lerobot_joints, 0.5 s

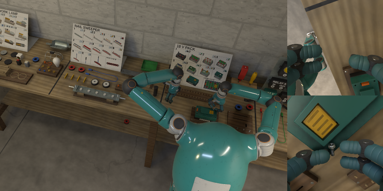R joints 102 42 -68 110 -91 91 -139, 421 -15 74, 4 5 -100, 66 75 6, 12, tips 0 -15 130, 12 14 131, -12 14 131. L joints 135 99 -99 132 -66 87 36, 343 282 173, 0 0 -100, 93 -37 0, 33, tips 0 26 129, 12 -24 131, -12 -24 131. Torso joints 437. Base. Camera -786 299 1485, 64 10 -76, 22 -97 6
{"right_j1.pos": 101.7, "right_j2.pos": 42.4, "right_j3.pos": -68.0, "right_j4.pos": 109.5, "right_j5.pos": -90.7, "right_j6.pos": 91.0, "right_j7.pos": -139.5, "right_grip.pos": 10, "right_thumb_x.pos": 0.0, "right_thumb_y.pos": -15.4, "right_thumb_z.pos": 129.7, "right_index_x.pos": 11.5, "right_index_y.pos": 13.9, "right_index_z.pos": 130.9, "right_middle_x.pos": -11.5, "right_middle_y.pos": 13.7, "right_middle_z.pos": 130.7, "left_j1.pos": 135.4, "left_j2.pos": 99.2, "left_j3.pos": -99.4, "left_j4.pos": 132.5, "left_j5.pos": -66.3, "left_j6.pos": 86.6, "left_j7.pos": 36.0, "left_grip.pos": 26, "left_thumb_x.pos": 0.0, "left_thumb_y.pos": 26.1, "left_thumb_z.pos": 129.2, "left_index_x.pos": 11.5, "left_index_y.pos": -24.0, "left_index_z.pos": 130.6, "left_middle_x.pos": -11.5, "left_middle_y.pos": -24.1, "left_middle_z.pos": 130.7, "t1.pos": 437.4, "forward.pos": 0.0, "left.pos": 0.0, "turn_left.pos": 0.0}

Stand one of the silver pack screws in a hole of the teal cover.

{"right_j1.pos": 101.9, "right_j2.pos": 41.2, "right_j3.pos": -68.8, "right_j4.pos": 107.4, "right_j5.pos": -89.2, "right_j6.pos": 92.7, "right_j7.pos": -139.9, "right_grip.pos": 10, "right_thumb_x.pos": 0.0, "right_thumb_y.pos": -16.0, "right_thumb_z.pos": 129.7, "right_index_x.pos": 11.5, "right_index_y.pos": 14.0, "right_index_z.pos": 130.9, "right_middle_x.pos": -11.5, "right_middle_y.pos": 13.7, "right_middle_z.pos": 130.6, "left_j1.pos": 135.4, "left_j2.pos": 99.2, "left_j3.pos": -99.4, "left_j4.pos": 132.5, "left_j5.pos": -66.3, "left_j6.pos": 86.6, "left_j7.pos": 36.0, "left_grip.pos": 27, "left_thumb_x.pos": 0.0, "left_thumb_y.pos": 26.0, "left_thumb_z.pos": 129.3, "left_index_x.pos": 11.5, "left_index_y.pos": -24.3, "left_index_z.pos": 130.7, "left_middle_x.pos": -11.5, "left_middle_y.pos": -24.3, "left_middle_z.pos": 130.7, "t1.pos": 437.4, "forward.pos": 0.0, "left.pos": 0.2, "turn_left.pos": 0.0}
